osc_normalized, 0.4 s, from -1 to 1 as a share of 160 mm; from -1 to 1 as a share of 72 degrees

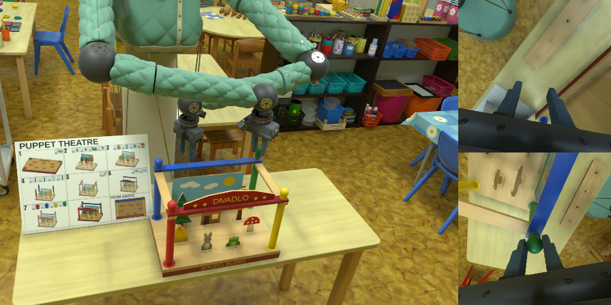R 727 201 279, -6 11 -99, -86 -51 0, 26. L 558 -2 182, 0 0 -100, 90 43 0, 43. Camera 1790 -391 1006, -77 35 -53, 35 93 11

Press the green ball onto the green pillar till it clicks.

[0.002, 0.001, -0.050, 0.000, 0.000, 0.000, 0.99, 0.000, 0.000, 0.000, 0.000, 0.000, 0.000, 0.23]
